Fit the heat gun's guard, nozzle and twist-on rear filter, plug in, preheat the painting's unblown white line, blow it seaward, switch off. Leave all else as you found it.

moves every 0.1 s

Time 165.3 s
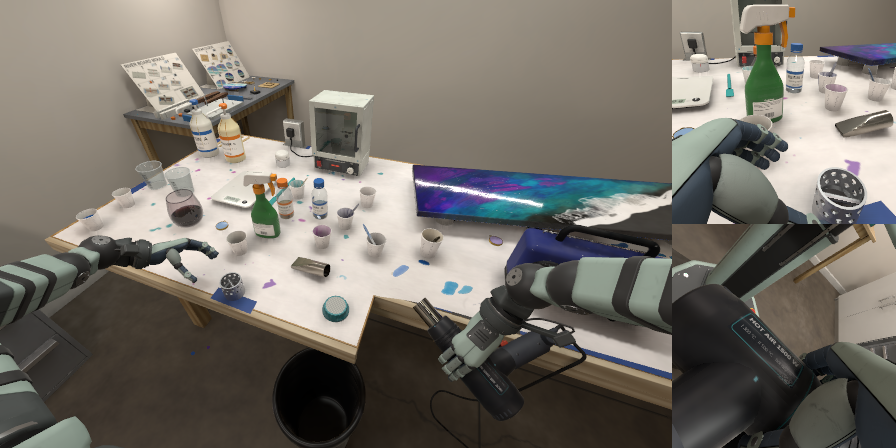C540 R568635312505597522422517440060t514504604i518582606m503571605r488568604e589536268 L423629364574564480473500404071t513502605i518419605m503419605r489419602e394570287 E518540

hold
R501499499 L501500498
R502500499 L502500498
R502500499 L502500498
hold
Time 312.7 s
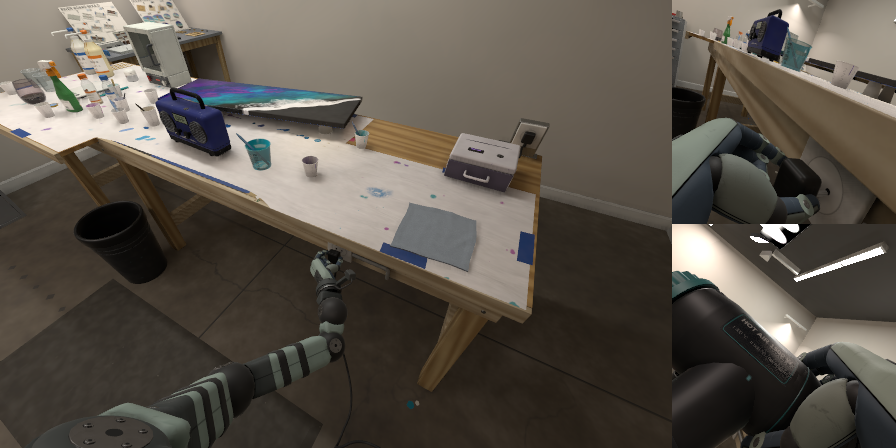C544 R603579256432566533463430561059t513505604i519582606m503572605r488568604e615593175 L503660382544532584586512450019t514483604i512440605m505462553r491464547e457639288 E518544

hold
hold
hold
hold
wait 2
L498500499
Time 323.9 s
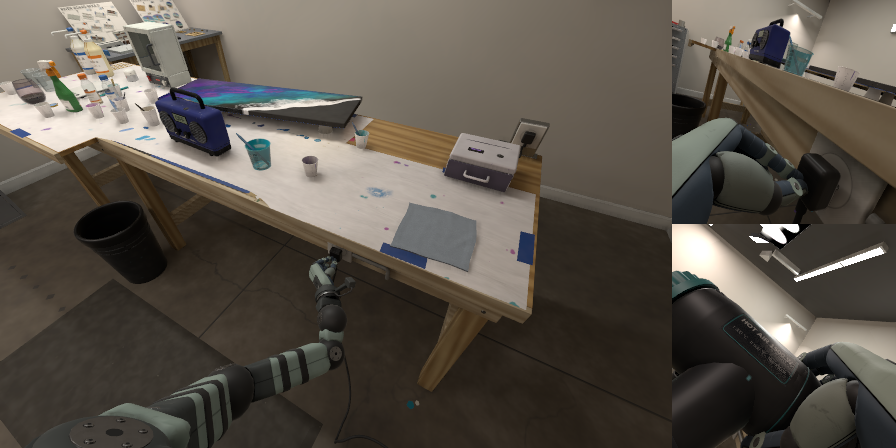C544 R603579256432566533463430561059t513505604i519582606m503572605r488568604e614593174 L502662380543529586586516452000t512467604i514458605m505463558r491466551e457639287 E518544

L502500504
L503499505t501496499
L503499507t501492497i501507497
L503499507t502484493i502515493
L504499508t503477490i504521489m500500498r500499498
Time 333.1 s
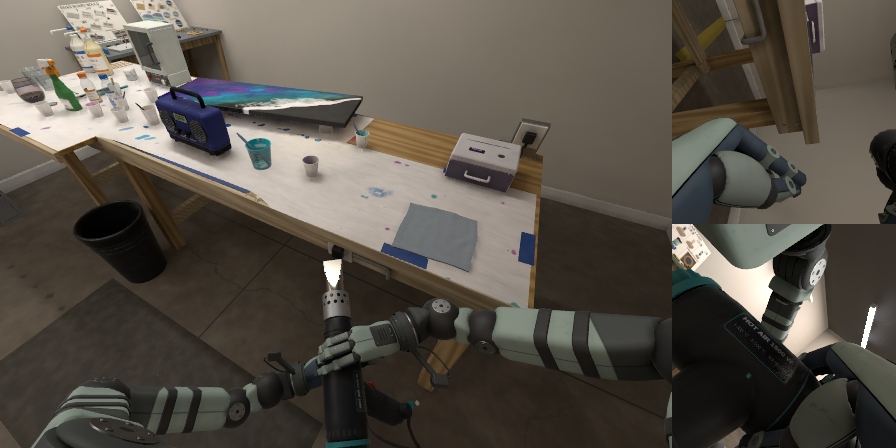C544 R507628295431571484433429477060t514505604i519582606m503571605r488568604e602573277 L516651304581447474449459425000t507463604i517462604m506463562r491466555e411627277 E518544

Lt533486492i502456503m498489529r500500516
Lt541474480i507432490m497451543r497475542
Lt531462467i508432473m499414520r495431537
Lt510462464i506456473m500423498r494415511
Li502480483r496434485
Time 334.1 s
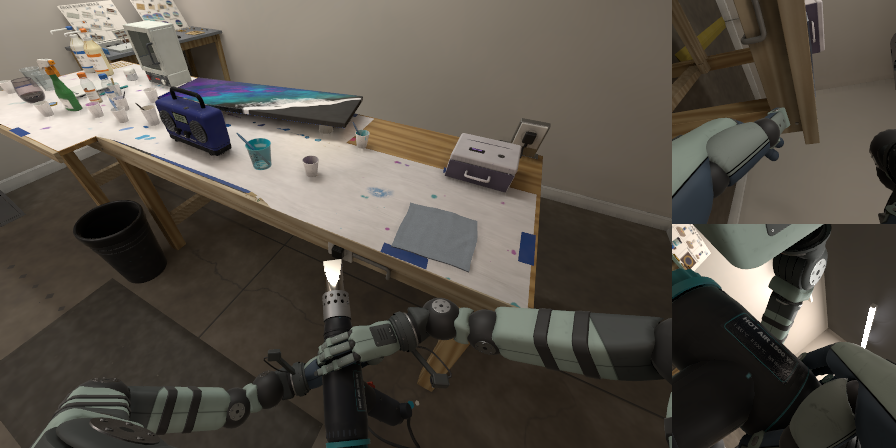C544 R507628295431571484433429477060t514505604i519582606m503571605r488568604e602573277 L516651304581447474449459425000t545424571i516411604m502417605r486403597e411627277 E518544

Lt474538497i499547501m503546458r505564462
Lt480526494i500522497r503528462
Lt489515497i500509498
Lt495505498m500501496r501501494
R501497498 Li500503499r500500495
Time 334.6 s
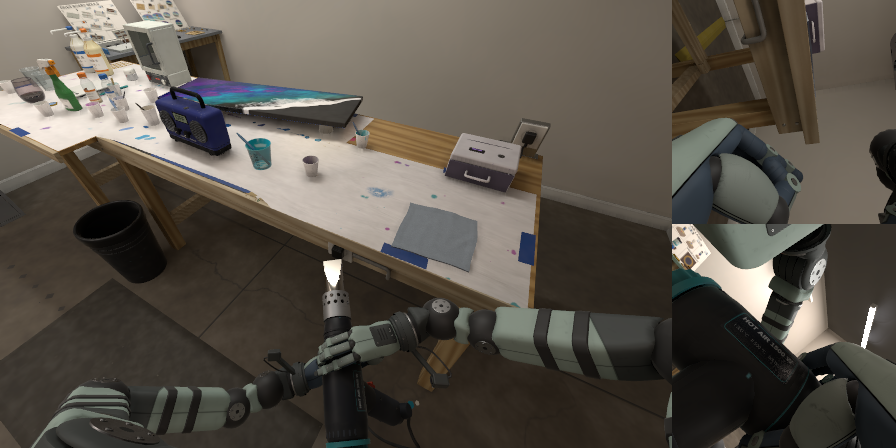C544 R507628295431571484433429477060t514505604i519582606m503571605r488568604e602573277 L516651304581447474449459425000t520461569i514457605m505464563r492467558e411627277 E518544

R501493498e501495499 L500495498t499501499i500503499m500500499e500496500
R501487499e501488499 L500488498t499501499e500490500
R500480499e500481500 L501481499t498501499e500483500
R500474499e501476499 L501476499e500479501
R501470499e501473499 L500473499e499476501
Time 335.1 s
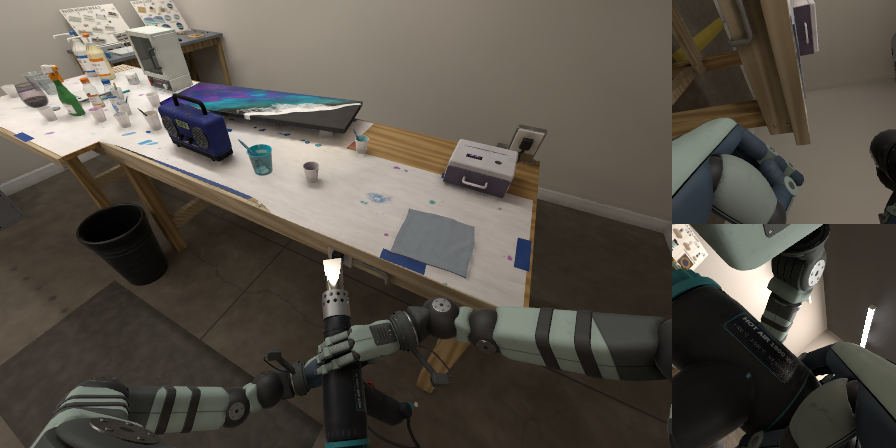C544 R507627295431571485433429477060t514505604i519582606m503571605r488568604e603574276 L516650304581447474449459425000t518462568i514460605m505463562r491466555e411628277 E518544

R501472499e501474499 L500474499e499476501
R501475498e500476500 L500476499e500477501
R501477498e500477500 L500478498e501479501
R501477499e500477500 L500478498e501479500
R501475499e500476500 L501477499e501479500
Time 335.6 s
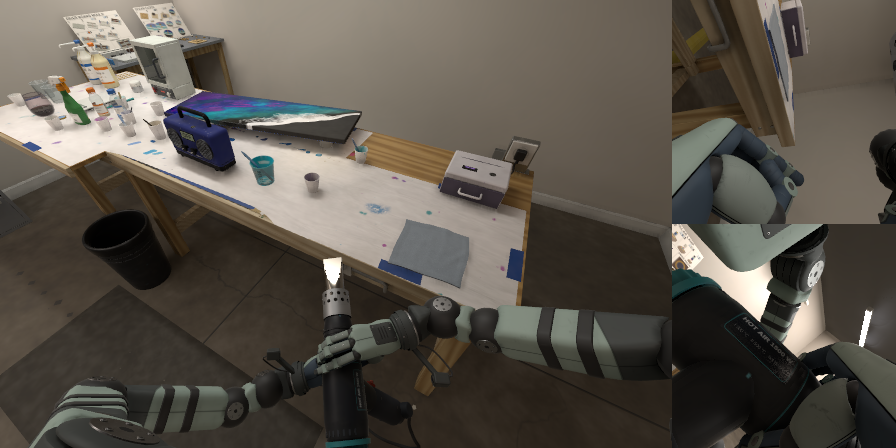C544 R507626295431571484433429477060t514505604i519582606m503571605r488568604e603573276 L516649304581447474449459425000t517463567i514460605m505463562r491466555e410627277 E518544

R501476498e500477500 L501478499e501479500
R501476498e500477500 L500478498e501479501
R501478499e500478500 L500479498e501480500
R501476499e500478500 L500478499e501479500
R501478498e500478500 L500480499e502480500
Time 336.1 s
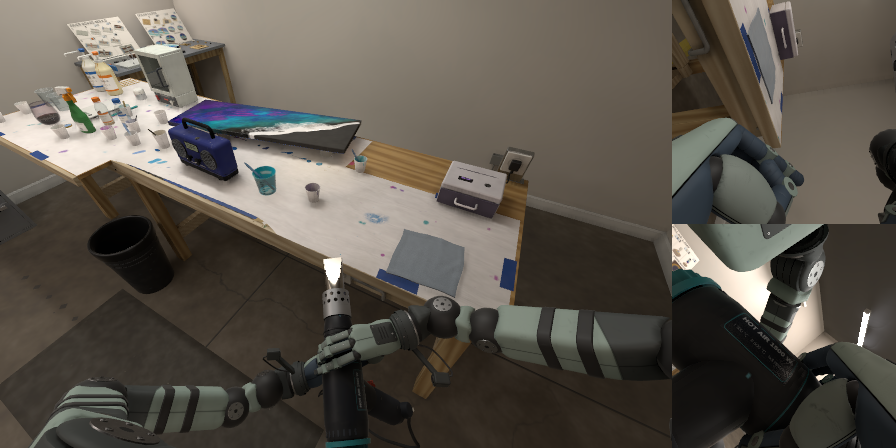C544 R507626295431571484433429477060t514505604i519582606m503571605r488568604e603573276 L516650304581447474449459425000t517463567i514460605m505463562r491466555e411627277 E518544

R501482498e499481501 L500484499e503482500
R500489499e498489501 L501491499e503489500
Le502496500
R501498499
hold
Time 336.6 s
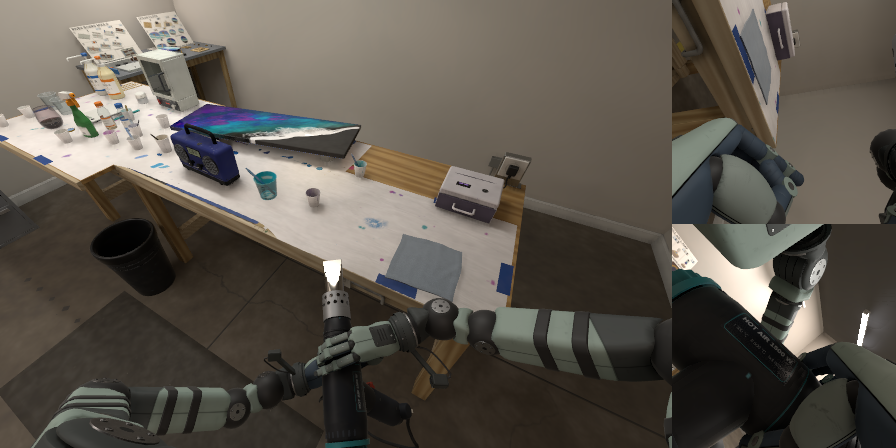C544 R507628294431571484433429477060t514505604i519582606m503571605r488568604e602573276 L516651304581447474448459425000t517463567i514460605m505463562r491466555e411627277 E518544

L500498498
hold
hold
hold
B501501503
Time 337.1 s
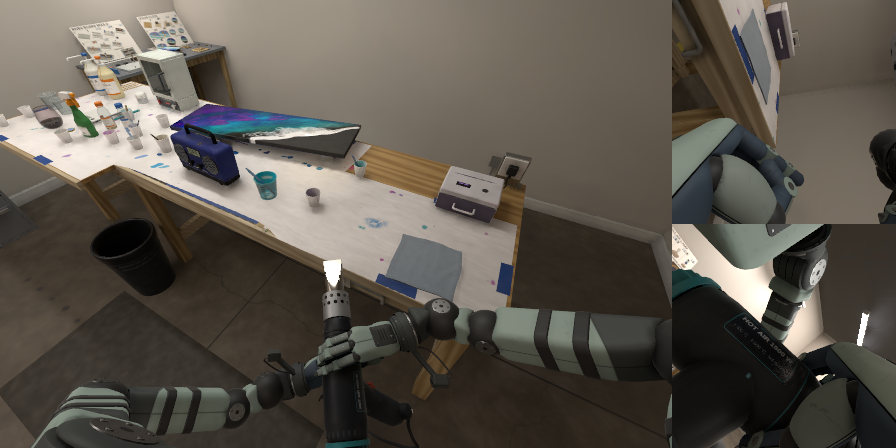C544 R507628295431571484433429477060t514505604i519582606m503571605r488568604e602573276 L516651304581447474449459425000t517463567i514460605m505463562r491466555e411627277 E518544

B505502511
B511503523
B518505535
B523507547
B528509557
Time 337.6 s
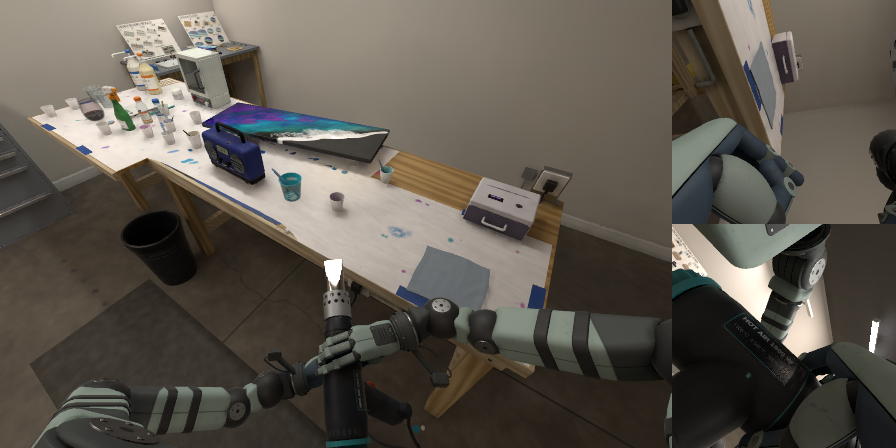C544 R507628295431570485433429477060t514505604i519582606m503571605r488568604e603573273 L516651304581447474449459425000t517463567i514460605m505463562r491466555e412627278 E518544

R499498500500500498500 B532511565
B535513571
B537514577
B539515581
B540515581
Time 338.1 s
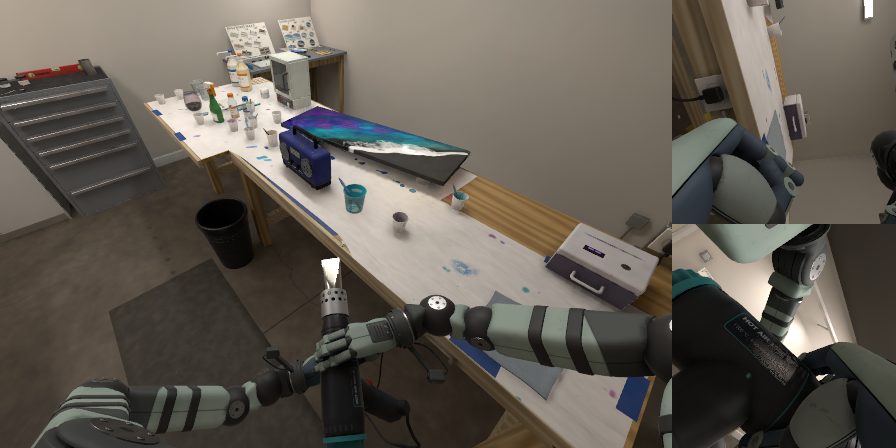C543 R504628299431571485433430476060t514505604i519582606m503571605r488568604e598575281 L513651309581448473449459424000t517463567i514460605m505463562r491466555e408628286 E518544

B541516580
B542517576
B539516569
B534512564
R500499499 B527508559
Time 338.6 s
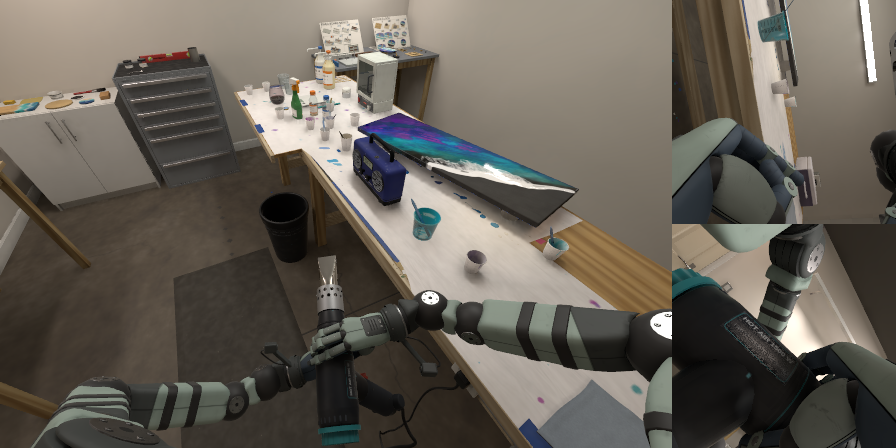C543 R502629300431571484433430477060t514505604i519582606m503571605r488568604e595576280 L511652310581447474449458425000t517463567i514460605m505463562r491466555e407628282 E518544

B520505552
B513502540
B507501527
B503500514
B504498507
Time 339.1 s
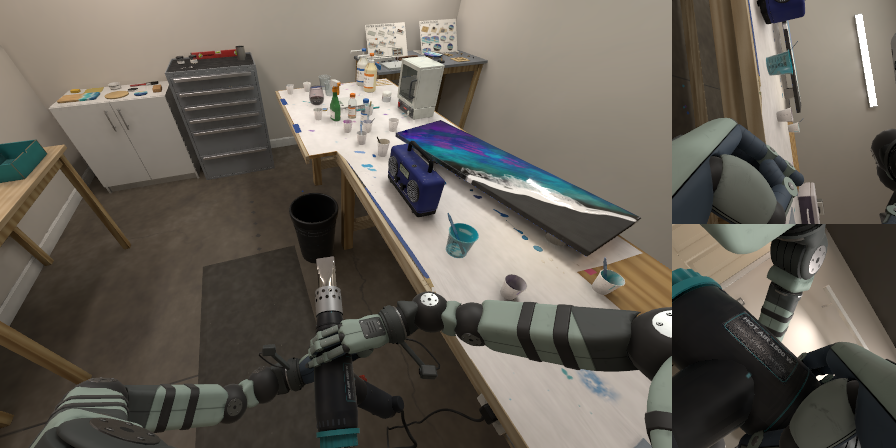C543 R502628301432571485432430476060t514505604i519582606m503571605r488568604e594576287 L511651310581447473448459425000t517463567i514460605m505463562r491466555e406627284 E518544

B511494512
B521488525
B531483539
B540478551
B548474562
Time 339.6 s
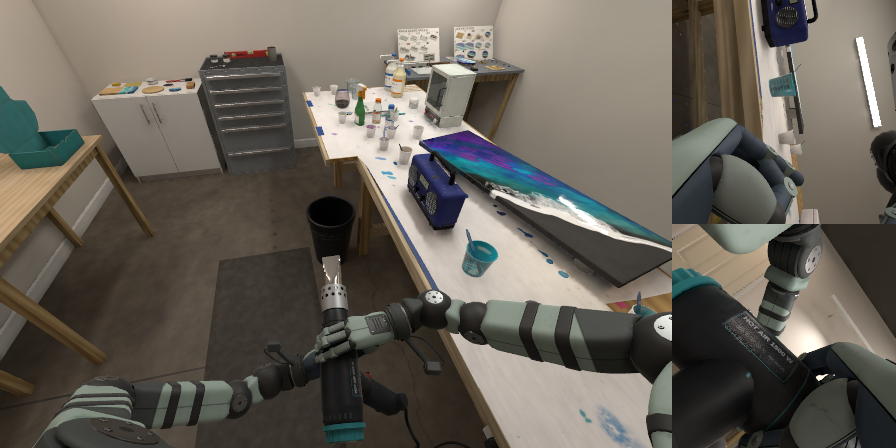C543 R505629303431571485433430477060t515505604i519582606m503571605r488567604e596577284 L514652313581447474449459425000t517463567i514460605m505463562r491466555e409629288 E518544

B554471569
R496500502500500499500 B558468575
B559466576
B558466576
B557466575
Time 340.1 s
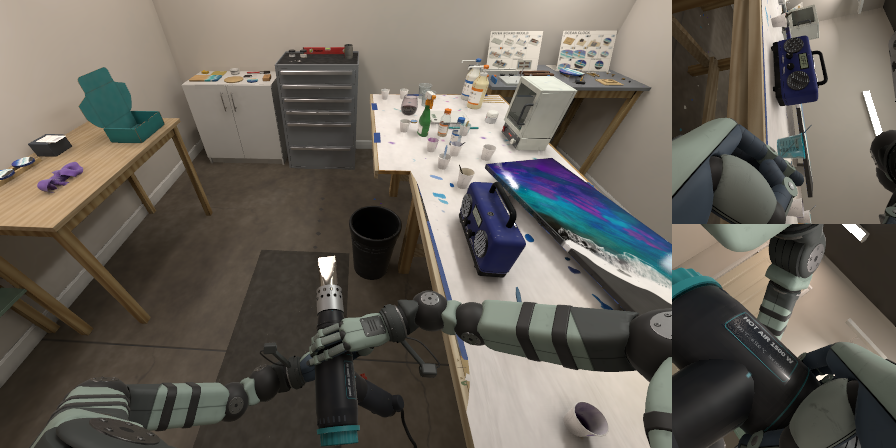C543 R502629301431571485433430477060t515505604i519582606m503571605r488567604e592576282 L511652311581448474449458425000t517463567i514460605m505463562r491466555e404628285 E518544

B554467571
B550469567
B544473560
B537477550
R498500501 B529482538
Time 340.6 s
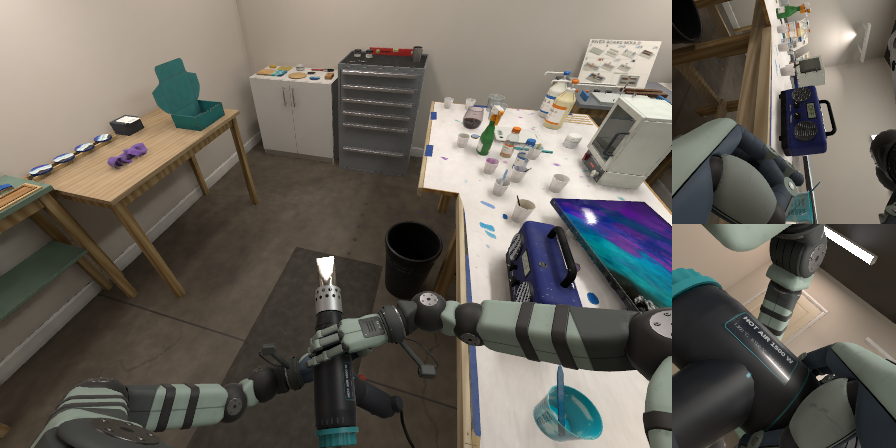C543 R500629300431571485433430477060t515505604i519582606m503571605r488567604e590576283 L509652310581448474449458425000t517463567i514460605m505463562r491466555e403627283 E518544

B519488525
B510494513
hold
L497502500
hold
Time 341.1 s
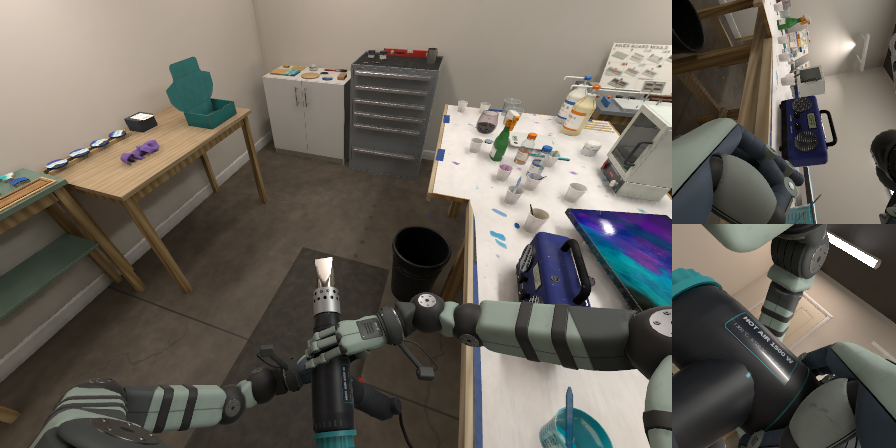C543 R501628300431571485433430476060t515505604i519582606m503571605r488567604e593576287 L510651310581447473448459425000t517463567i514460605m505463562r491466555e405627284 E518544

hold
hold
hold
hold
hold
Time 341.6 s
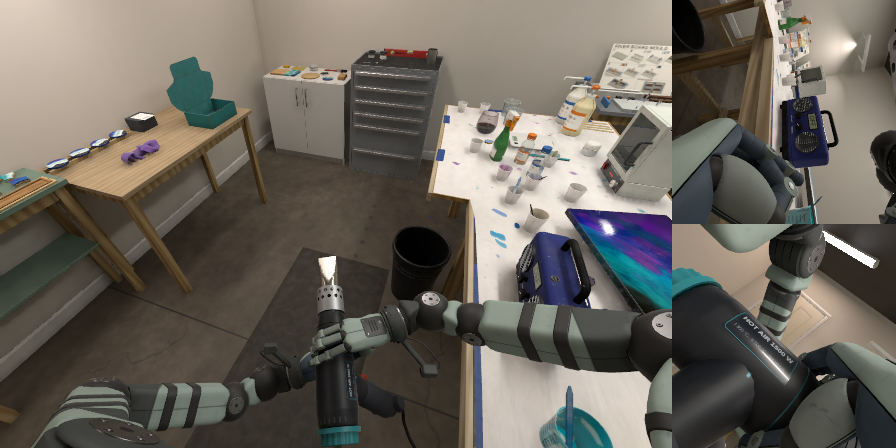C543 R502629301431571485433430477060t515505604i519582606m503571605r488567604e593576286 L511652311581448474449459425000t517463567i514460605m505463562r491466555e405628284 E518544

hold
hold
R499499502 L499502501
L500502502
hold
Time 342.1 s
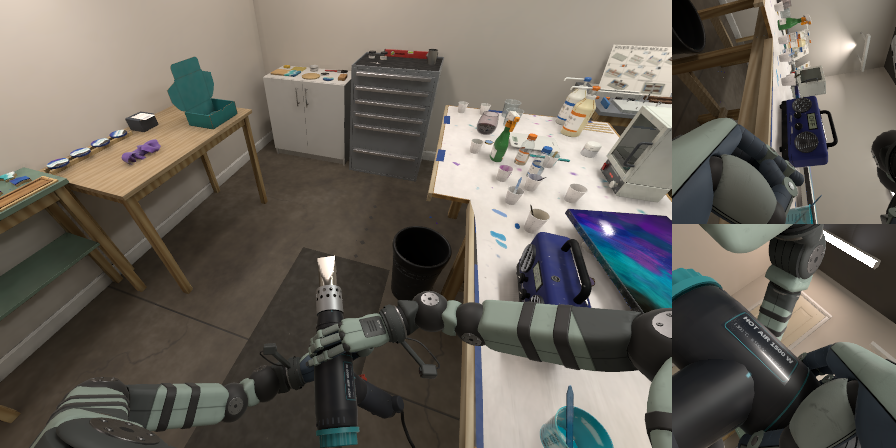C543 R502628301431571485433430477060t515505604i519582606m503571605r488567604e593576287 L511651311581447474449459425000t517463567i514460605m505463562r491466555e406628285 E518544

hold
hold
hold
E490500
E468500
E437500
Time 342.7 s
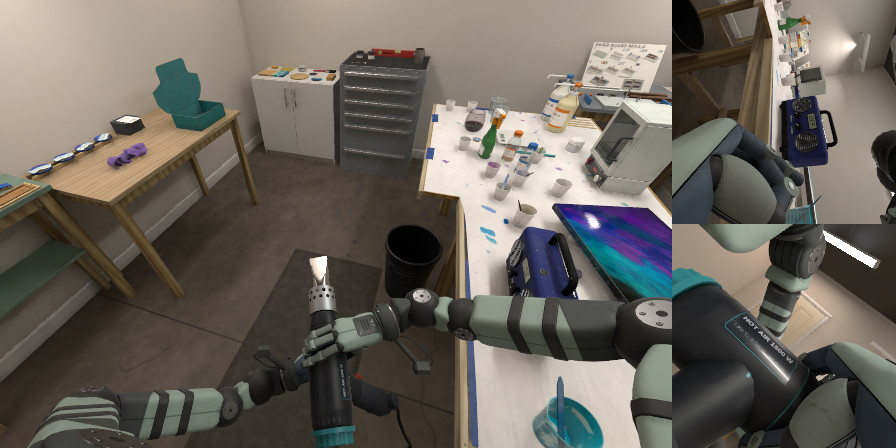C543 R497628300432571481434430472060t515505604i519582606m503571605r488567604e590576292 L505651311582447479454459422000t517463567i514460605m505463562r491466555e402628278 E514544

E405500
E377499
E355499
E340499
E335499
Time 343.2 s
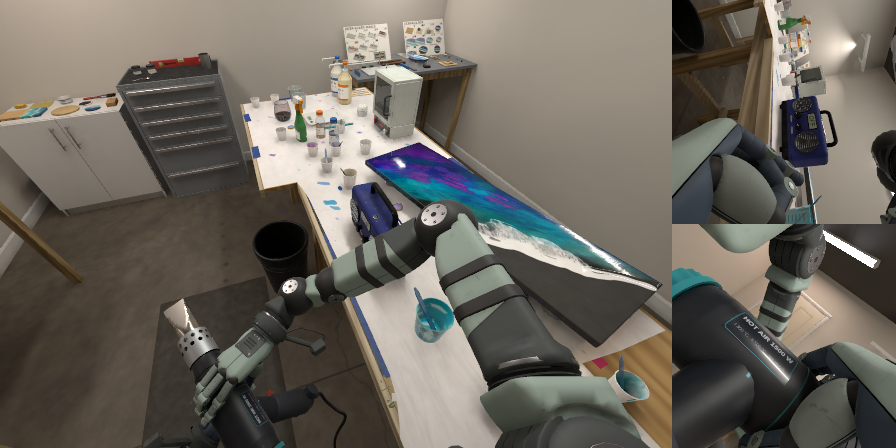C544 R454628279460571442467430437060t515505604i519582606m503571605r488567604e531576331 L454651292577447536514459410000t517463567i514460605m505463562r491466555e395627201 E475544

E339499
E351499
E371499
E399500
R497501501 E433500
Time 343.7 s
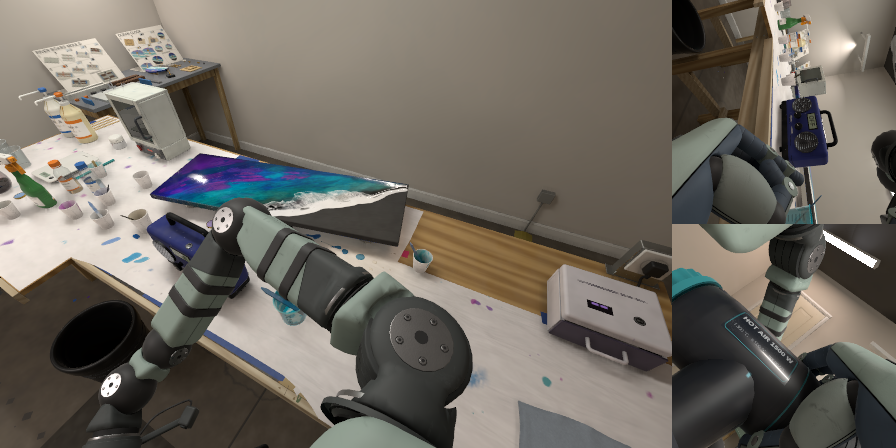C544 R435628233508571430516430431060t515505604i519582606m503571605r488567604e459576323 L426651243535447578569459441000t517463567i514460605m505463562r491466555e441627136 E434544

hold
hold
hold
hold
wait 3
L505498505
